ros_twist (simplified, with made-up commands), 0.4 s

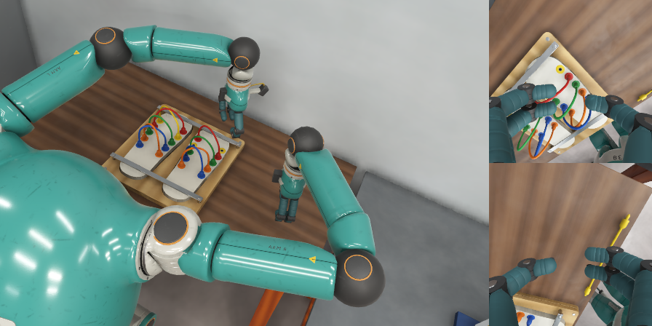R 384 -365 879, -1 -1 -100, -93 -38 2, 32, tips 0 -25 129, 12 24 131, -12 24 131. L 506 -148 938, 0 0 -100, -73 -68 0, 32, tips 0 25 130, 12 -24 131, -12 -23 131. Base. Camera -255 -421 1752, 62 17 -76, 43 -89 15

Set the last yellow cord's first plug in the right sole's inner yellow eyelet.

right_twist: {linear: {x: -0.194, y: -0.116, z: -0.081}, angular: {x: 0.01, y: -0.01, z: -0.27}}
right_gripper: {position: 0.032}
right_thumb: {thumb_x: 0.000, thumb_y: 0.000, thumb_z: 0.000}
right_index: {index_x: 0.000, index_y: 0.000, index_z: 0.000}
right_middle: {middle_x: 0.000, middle_y: 0.000, middle_z: 0.000}
left_twist: {linear: {x: 0.000, y: 0.000, z: 0.000}, angular: {x: 0.00, y: 0.00, z: 0.00}}
left_gripper: {position: 0.032}
left_thumb: {thumb_x: 0.000, thumb_y: 0.000, thumb_z: 0.000}
left_index: {index_x: 0.000, index_y: 0.000, index_z: 0.000}
left_middle: {middle_x: 0.000, middle_y: 0.000, middle_z: 0.000}
cmd_vel: {linear: {x: 0.000, y: 0.000}, angular: {z: 0.000}}
